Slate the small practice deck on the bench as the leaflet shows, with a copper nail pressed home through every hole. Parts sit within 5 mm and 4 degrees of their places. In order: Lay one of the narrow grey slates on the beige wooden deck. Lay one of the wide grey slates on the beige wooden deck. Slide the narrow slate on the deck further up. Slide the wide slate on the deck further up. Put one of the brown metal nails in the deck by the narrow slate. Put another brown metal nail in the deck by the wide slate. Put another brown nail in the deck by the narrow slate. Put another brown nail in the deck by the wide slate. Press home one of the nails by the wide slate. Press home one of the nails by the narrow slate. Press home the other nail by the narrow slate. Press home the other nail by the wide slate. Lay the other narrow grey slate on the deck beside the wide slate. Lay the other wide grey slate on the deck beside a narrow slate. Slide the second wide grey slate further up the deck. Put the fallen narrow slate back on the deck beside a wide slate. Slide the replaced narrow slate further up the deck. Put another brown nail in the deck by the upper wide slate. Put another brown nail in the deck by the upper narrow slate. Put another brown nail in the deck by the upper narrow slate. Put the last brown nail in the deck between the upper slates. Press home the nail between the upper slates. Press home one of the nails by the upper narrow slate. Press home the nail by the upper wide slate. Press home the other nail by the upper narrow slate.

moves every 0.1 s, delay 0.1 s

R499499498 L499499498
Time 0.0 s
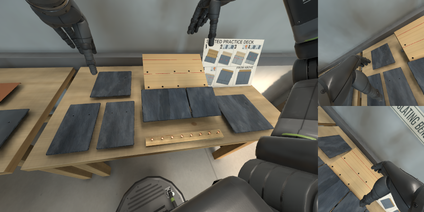C551 R538529357500600500460500592096t515488623i521606624m504606625r487607622l472604602e604528307 L455539324500600500540500408096t515512623i521394624m504394625r487393622l472396602e402512258 E476542

R500494498e498502503 L500495498e501507506
R500485497501500500500e494500506 L500486497501500500500e503511512
R500478497e492495507 L501478497e506510513
R500476497e491491506 L500476497e509508513
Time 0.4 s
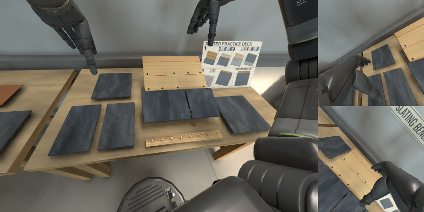C550 R537529359500600501460499592096t515488623i521606624m504606625r487607622l472604602e601532311 L454538326500600501540501408096t515512623i521394624m504394625r487393622l472396602e402520263 E476542

R500480498e491492506 L499481499e511511513
R498488501e493494504 L498489501e510514512
R498497502e495499503 L499497501499500500500e508516510
R498501500499500500500 L499502500e505513507
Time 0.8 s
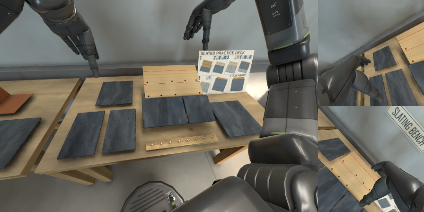C548 R535531363500600500460499592096t515488623i521606624m504606625r487607622l472604602e596537318 L452541330500600500540500408096t515512623i521394624m504394625r487393622l472396602e404533272 E476542

hold
hold
hold
R500498498 B499499498
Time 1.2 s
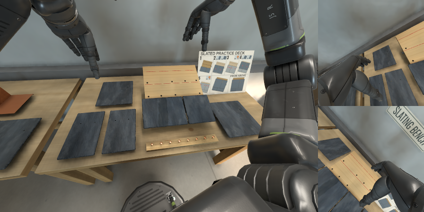C548 R535531363500600500460500592096t515488623i521606624m504606625r487607622l472604602e596537317 L452541330500600500540500408096t515512623i521394624m504394625r487393622l472396602e404534272 E476542

B494492490
B485480477
B475469464
B467460453
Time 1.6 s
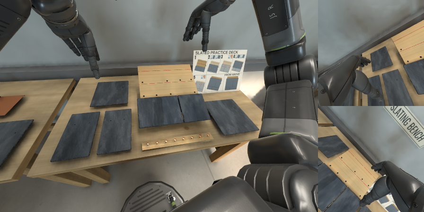C548 R536531363501600499460501592096t515488623i521606624m504606625r487607622l472604602e596537318 L453541329501600499540499408096t515512623i521394624m504394625r487393622l472396602e405534271 E476542

B463456448
B461454445
B465458450
B470463456
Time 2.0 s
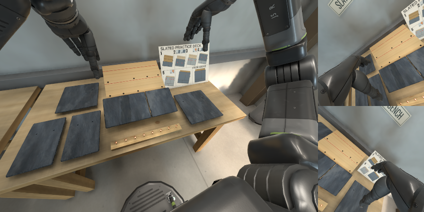C548 R536531363499600500460500592096t515488623i521606624m504606625r487607622l472604602e590537320 L453540329500600500540500408096t515512623i521394624m504394625r487393622l472396602e399534271 E476542

B478473468
B488485481
hold
hold
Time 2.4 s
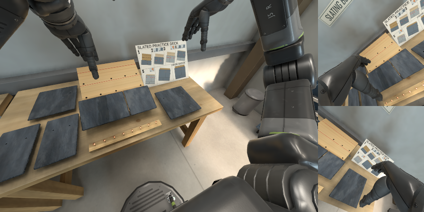C548 R534531363499600500460500592096t515488623i521606624m504606625r487607622l472604602e593537319 L451540330499600500540500408096t515512623i521394624m504394625r487393622l472396602e401534272 E476542

R496499501500500499500
R502499500
hold
hold
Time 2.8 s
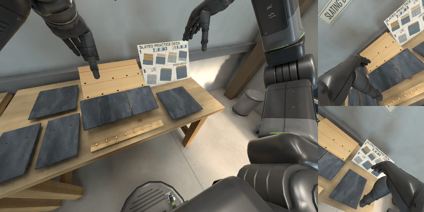C548 R536531363500600500460500592096t515488623i521606624m504606625r487607622l472604602e596537317 L452541330500600500540500408096t515512623i521394624m504394625r487393622l472396602e405534272 E476542

hold
hold
hold
hold
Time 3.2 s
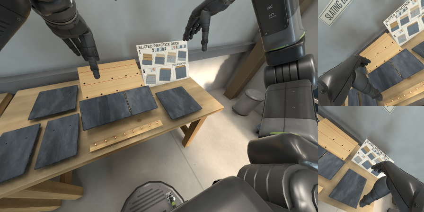C548 R535531363500600500460500592096t515488623i521606624m504606625r487607622l472604602e596537318 L452541330500600500540500408096t515512623i521394624m504394625r487393622l472396602e404534272 E476542

E501499
E517491
E544477
E575461
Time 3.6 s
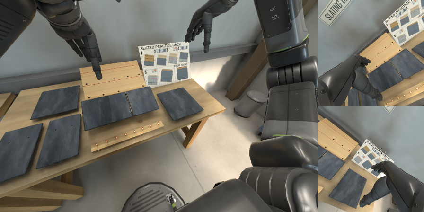C546 R543532360500600500466500594096t515488623i521606624m504606625r487607622l472604602e601538311 L458541332500600500534500406096t515512623i521394624m504394625r487393622l472396602e407535278 E480540

E592452
E588454
E562467
hold
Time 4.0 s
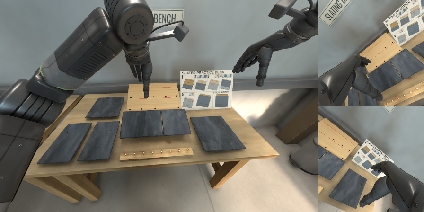C536 R586535335500600500500500600096t515488623i521606624m504606625r487607622l472604602e623541269 L497545338500600500500500400096t515512623i521394624m504394625r487393622l472396602e430538305 E500530

hold
hold
hold
hold
hold
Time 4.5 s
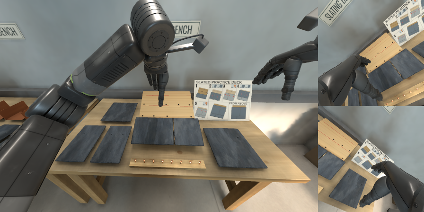C534 R591536331500600500505500600096t515488623i521606624m504606625r487607622l472604602e625542263 L502546338500600500495500400096t515512623i521394624m504394625r487393622l472396602e434539308 E503528

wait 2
R498500500500501501500
R497501501501502502500
R496502502501503504500
R495503504501504506500
R494504505502506507500e503502496
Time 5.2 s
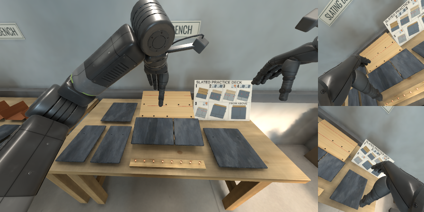C534 R590537332497600501508500600096t515488623i521606624m504606625r487607622l472604602e625543263 L502546338500600500495500400096t515512623i521394624m504394625r487393622l472396602e434539308 E503528

R493505506502507508500e504502494
R492505507502508510500e502503497
R491507508502509512500e503504496
R491507509502511514500e504505494
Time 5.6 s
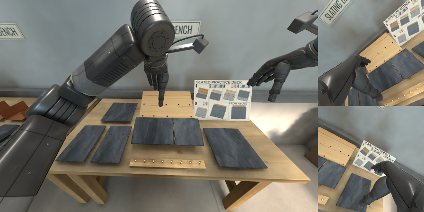C534 R588540335485599504518499598096t515488623i521606624m504606625r487607622l472604602e626544262 L502546338500600500495500400096t515512623i521394624m504394625r487393622l472396602e434539308 E503528

R490509509502512515500e504505494
R489509510502512517500e504506494
R489510510502513519500e504507494
R489511510501514521500e505508492
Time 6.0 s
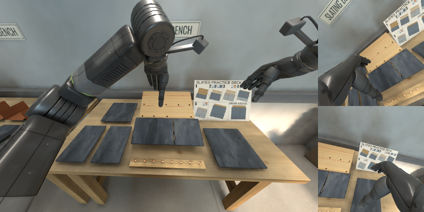C534 R582544340461591512536503593096t515488623i521606624m504606625r487607622l472604602e628547259 L502546338500600500495500400096t515512623i521394624m504394625r487393622l472396602e434539308 E503528

R488511510500515522500e505506491
R489510510499516524500e505507491
R489511509499516526500e505507490
R490513509498517528500e505509490
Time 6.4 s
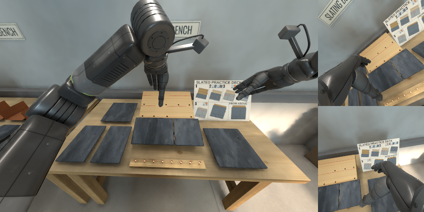C534 R578548345440577521551516585096t515488623i521606624m504606625r487607622l472604602e630549256 L502546338500600500495500400096t515512623i521394624m504394625r487393622l472396602e434539308 E503528

R490511508496517529500e505506489
R491513507495518531500e505508489
R493512506494519532500e505507488
R495514505492519534500e505507487
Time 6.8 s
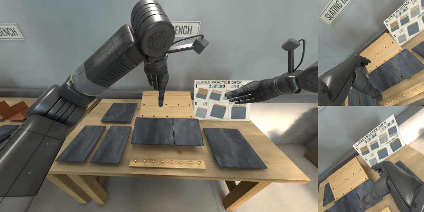C534 R573553350419544539557548567096t515488623i521606624m504606625r487607622l472604602e633552250 L502546338500600500495500400096t515512623i521394624m504394625r487393622l472396602e434539308 E503528

R497513504491519536500e505507486
R498515502490519537500e505505485
R500516501489519538500
R502515499488518538500
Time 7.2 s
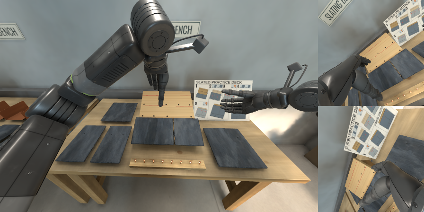C534 R572558352418511556542578547096t515488623i521606624m504606625r487607622l472604602e634554246 L502546338500600500495500400096t515512623i521394624m504394625r487393622l472396602e434539308 E503528

R504518498486518540500
R505518496485518541500
R507518494485518541500e503502485
R508520492484518542500e503500484
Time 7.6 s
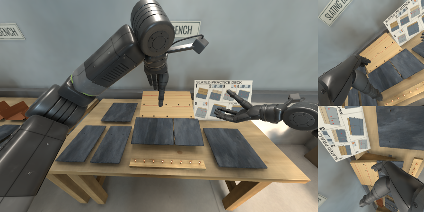C534 R574564353439481577499597523096t515488623i521606624m504606625r487607622l472604602e636558240 L502546338500600500495500400096t515512623i521394624m504394625r487393622l472396602e434539308 E503528

R508520491484517542500
R509521490483516542500
R510521488483516542500
R510521487484515542500
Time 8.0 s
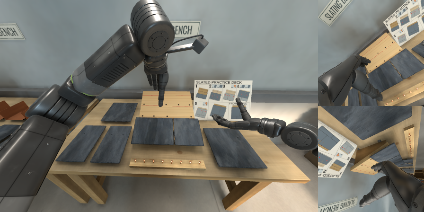C534 R580573350476474594445583508096t515488623i521606624m504606625r487607622l472604602e637558233 L502546338500600500495500400096t515512623i521394624m504394625r487393622l472396602e434539308 E503528

R509521485485515543500
R509520484485514543500
R508518483486513541500
R508517483487513540500
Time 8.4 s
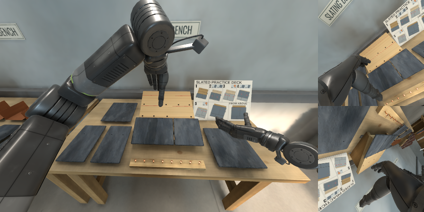C534 R587584344512496599405530512096t515488623i521606624m504606625r487607622l472604602e637558225 L502546338500600500495500400096t515512623i521394624m504394625r487393622l472396602e434539308 E503528

R507516483489512539500
R508514483490512538500
R508513482491511538500
R509511482492511536500
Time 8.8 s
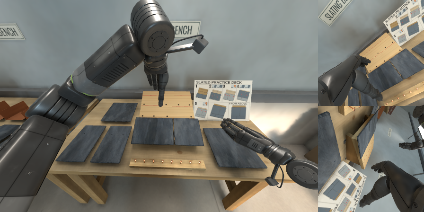C534 R591592337524523594407477529096t515488623i521606624m504606625r487607622l472604602e637557220 L502546338500600500495500400096t515512623i521394624m504394625r487393622l472396602e434539308 E503528

R508510483493510534500e499500487 Le501500499
R508508484495510533500
R508506484496509531500
R508506484496509528500
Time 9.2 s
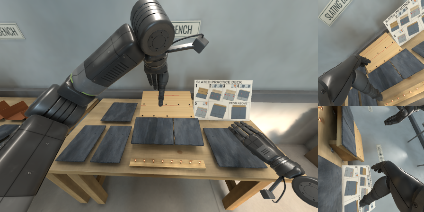C534 R595597330521541589430443543096t515488623i521606624m504606625r487607622l472604602e637556216 L502546338500600500495500400096t515512623i521394624m504394625r487393622l472396602e434539308 E503528

R508504485497508526500
R507503486499508524500
R507502488499507522500
R507502489500507520500
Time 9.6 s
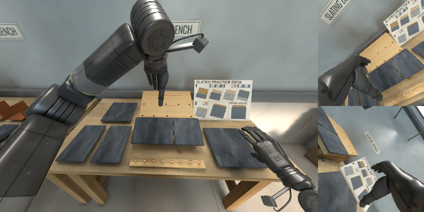C534 R598600323512552584467422553096t515488623i521606624m504606625r487607622l472604602e637555211 L502545338500600500495500400096t515512623i521394624m504394625r487393622l472396602e434539308 E503528

R506501489500506517500
R505501490500505514500
R504499492500504512500
R503500494500503510500
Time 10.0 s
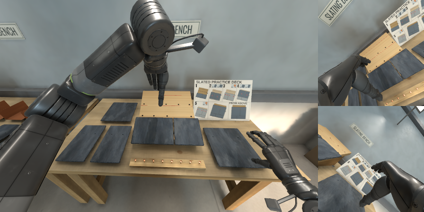C534 R601601319506555584491417555096t515488623i521606624m504606625r487607622l472604602e636554209 L502545338500600500495500400096t515512623i521394624m504394625r487393622l472396602e434539308 E503528

R503499495501503508500
R502499496501502505500
R500499498500501503500
hold
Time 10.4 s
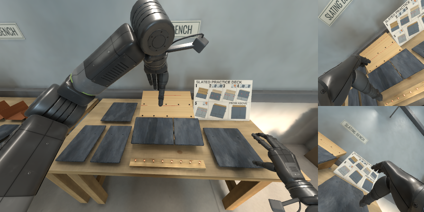C534 R602601317503554584501416554096t515488623i521606624m504606625r487607622l472604602e636553208 L502545338500600500495500400096t515512623i521394624m504394625r487393622l472396602e434539308 E503528

hold
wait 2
R499498499
R498497499
hold
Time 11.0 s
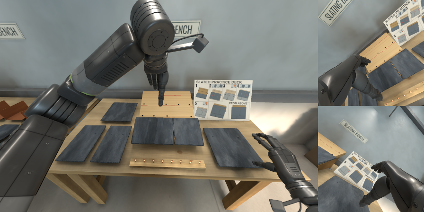C534 R602601317503555584502416555096t515488623i521606624m504606625r487607622l472604602e636553208 L502545338500600500495500400096t515512623i521394624m504394625r487393622l472396602e433539308 E503528

hold
hold
R499500497t500505501i500495501m500494500r500495500l500496502 L493504498504503498500t500495501i500505501m500506500r500506500l500504502e485502498
R499501495t500511501i500489501m500489500r500489500l500492504 L486510496508506497500t500489501i500511501m500511500r500511500l500508504
R498501493t500511501i500488501m500488500r500488500l500492504 L479515495511509495500t500489501i500512501m500512500r500512500l500508504
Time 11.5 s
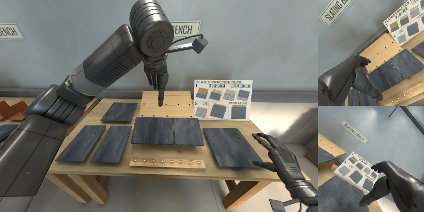C534 R602601317503555584502416555096t515489623i521604625m504605625r488606622l472603603e636553208 L501546338501600502493502400096t515511623i521396625m504395625r488395622l472397603e431539308 E503528

R498502492t500512500i500488500m500488500r500488500 L477518495512511494500t500487500i500512500m500512500r500512500
R499503492t500512500i500489500m500488500r500488500l501494503 L475519496513511494500t500488500i500511500m500512500r500512500l501506503
R500503491t500512500i500489500m500488500r500488500l501490503 L476519497514511494500t500488500i500511500m500512500r500512500l501510503
R500503490t500513500i500489500m500488500r500488500l500486502 L476519498514511494500t500487500i500511500m500512500r500512500l500514502
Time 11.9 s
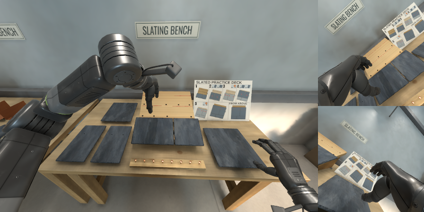C534 R602603314503555584502416555065t515506624i521586626m504587625r488587622l472593608e636552206 L492555337511597521478523405065t515493624i521414626m504413625r488413622l472407608e409554303 E503528

R499503490t500511500i500489500m500488500r500488500l500486501 L476519498514512494500t500489500i500511500m500512500r500512500l500514501
R498504490t500510500i500488500m500488500r500488500l500489500 L475519498514511494500t500490500i500512500m500512500r500512500l500511500
R499506491t500509500i500489500m500489500r500489500l500489500 L474521499514511494500t500491500i500511500m500511500r500511500l500511500
R499507492t500508500i500494500m500495500r500495500l500496500 L473523499514510494500t500492500i500506500m500505500r500505500l500504500
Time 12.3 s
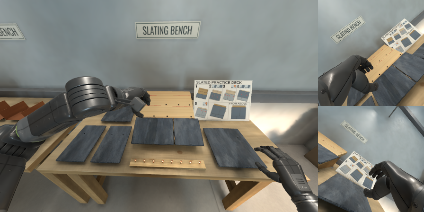C534 R602605309503555584502416555037t515520624i521572626m504572625r488572622l473576609e636552205 L482563337524589538466544417037t515480624i521428626m504428625r488428622l473424609e389568288 E503528

R499507494t500503500i500497500m500497500r500497500l500496500 L470525499515509494500t500497500i500504500m500503500r500503500l500504500
R499507496t500503500i500499500l500497500 L466528499516507494500t500501500l500503500
R500507497t500505499i500496499m500497499 L463531498516505494500t500495499i500504499m500503499
R500507498t500502500i500499500m500499500 L467530496513502495500t500498500i500500499m500501500
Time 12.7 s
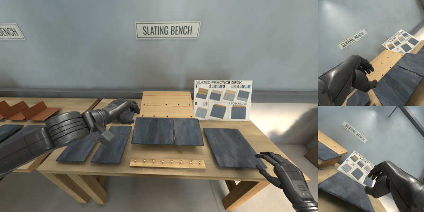C534 R602608307503555584502416555027t515525625i521567626m504568625r488568622l472570609e636552207 L470574337536577553462564434028t515476625i521434626m504433625r488432622l472430609e371575261 E503528

R500506500 L471527495510499496500i500499500
R500506501 L474526496509497497500e490499464
R500506501 L473527497507493498500e493501469
R499506501 L472528497506490499500e496504474
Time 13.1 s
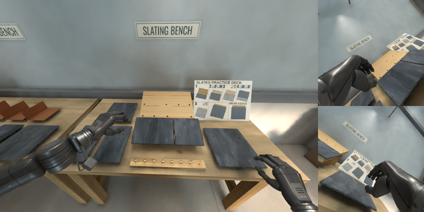C534 R602610307503555584502416554025t515527624i521566626m504567625r488568622l472569609e636553208 L459583336539566564466575443025t515473624i521433625m504433625r488432622l472431609e367574247 E503528

R499507501 L471528496505487499500
R500508501 L470529494505484498500
R500508502 L469529491504482498500
R500508502 L468531487504481499500
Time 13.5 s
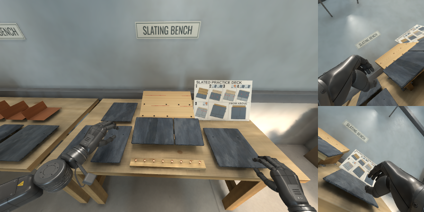C534 R602614307503555584502416555025t515527624i521566626m504567625r488568622l472569609e637555212 L444596334526559576480581444025t515473624i521433625m504433625r488432622l472431609e365578235 E503528

R500508502 L469530483503481499500
R500507502 L472529476503484499500e502506479
R500506502 L479527472502488499500e501501481
R500506502 L487527471501492500500e500501482
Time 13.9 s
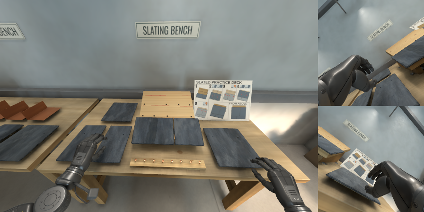C534 R602617308503555584502416555025t515527624i521566626m504567625r488568622l472569609e637556214 L433607327509555583494583445025t515473624i521433625m504433625r488432622l472431609e366581228 E503528

R500505501 L493526475500496500500e502504485
R499504501 L497523480e502504488
R500502502 L498517487
R500501502 L499509494
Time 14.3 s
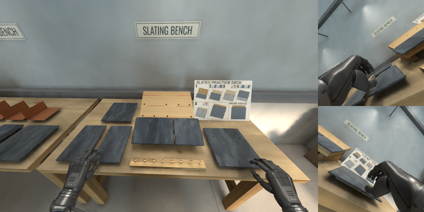C534 R602619308503555584502416555025t515527624i521566626m504567625r488568622l472569609e638557216 L429617316504554584498584446025t515473624i521433625m504433625r488432622l472431609e367582222 E503528

L500503499
hold
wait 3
R501500502 L500500502
L500500503
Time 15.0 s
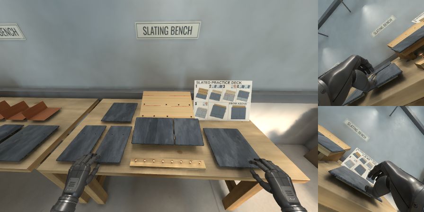C534 R602620308503555584502416555025t515527624i521566626m504567625r488568622l472569609e638558217 L429620315503554584498584446025t515473624i521433625m504433625r488432622l472431609e367582220 E503528

L499500502
R500500501
hold
R500501501 L500501501
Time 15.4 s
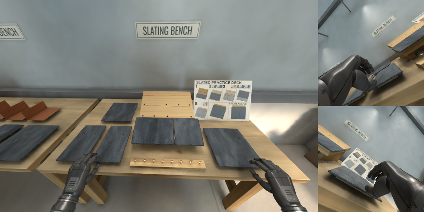C534 R603620308503555584502416555025t515527624i521566626m504567625r488568622l472569609e638558217 L429619315503554584498584446025t515473624i521433625m504433625r488432622l472431609e367582221 E503528

R499509504 L500508504
R499518509 L500518509
R499522513500500500500 L501522513
R500518515 L501520515
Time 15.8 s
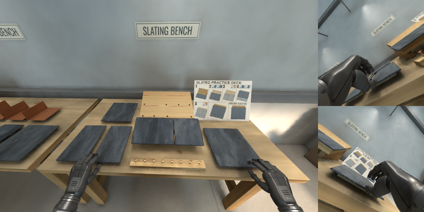C534 R602625311503554584502416554025t515527624i521566626m504567625r488568622l472569609e638562224 L429625317503554584498584446025t515473624i521433625m504433625r488432622l472431609e370590219 E503528

R500511517 L501512517
R500504518 L500504518
R500500519 L500500519
R501499519 L500500519
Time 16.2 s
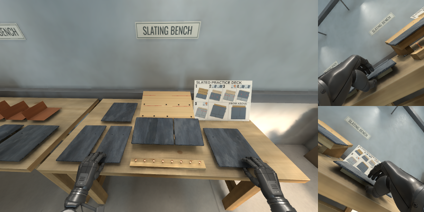C534 R603629318503554584502416554025t515527624i521566626m504567625r488568622l472569609e637565229 L429629324503554584498584446025t515473624i521433625m504433625r488432622l472431609e373597220 E503528

R500499513 L501500513
R500499506 L500499506
hold
Lt500498500
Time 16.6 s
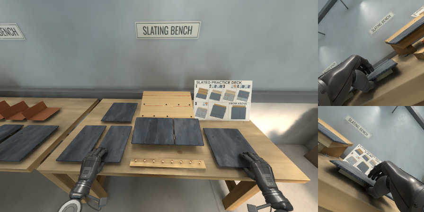C534 R603629322503555584502416555026t515526625i521566626m504567625r488568622l472569609e637566231 L430629328503554584498584446026t515475625i521433625m504433625r488432622l472431609e375599222 E503528

Ri500497500m500498500r500498500l500498500 Li500502500m500502500r500502500l500502500
Rt500501500i500494500m500495500r500495500l500495500 Lt500499500i500505500m500505500r500505500l500505500
Ri500494500m500495500r500495500l500494500 Li500505500m500505500r500505500l500505500
Ri500494500m500495500r500495500l500494500 Li500505500m500505500r500505500l500506500
